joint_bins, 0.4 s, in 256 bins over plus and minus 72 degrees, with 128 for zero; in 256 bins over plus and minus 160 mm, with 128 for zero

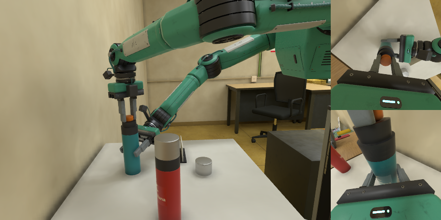R joints 68 -10 -121 39 -131 -20 -139, 707 250 84, 35 87 -34, 93 -37 0, 57. L joints 84 34 -95 74 87 -81 4, 706 243 206, 0 0 -100, -58 -81 0, 30. Torso joints 752. Camera 439 885 388, 20 -95 -23, -98 -20 -4

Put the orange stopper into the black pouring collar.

128 128 128 128 128 128 128 92 130 129 128 129 129 127 128 34 128
